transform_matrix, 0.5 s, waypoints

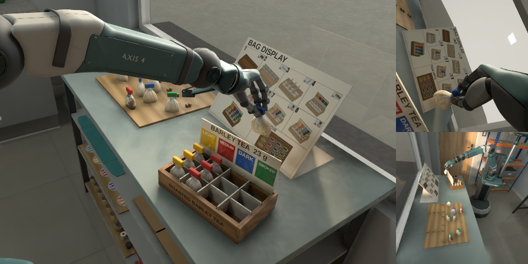R 345 -613 237, -7 -52 -85, 71 -62 33, 7, tips 15 30 125, 21 53 125, 4 50 126. Base. Camera -300 -300 642, 80 -20 -57, -21 -98 5
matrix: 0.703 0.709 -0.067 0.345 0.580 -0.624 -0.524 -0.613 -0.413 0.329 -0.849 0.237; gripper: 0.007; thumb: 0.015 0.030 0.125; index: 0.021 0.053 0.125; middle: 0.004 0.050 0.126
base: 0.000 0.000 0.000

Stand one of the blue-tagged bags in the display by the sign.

matrix: 0.727 0.683 -0.069 0.300 0.560 -0.649 -0.515 -0.547 -0.397 0.335 -0.855 0.218; gripper: 0.000; thumb: 0.014 0.038 0.123; index: 0.020 0.050 0.124; middle: 0.004 0.047 0.124
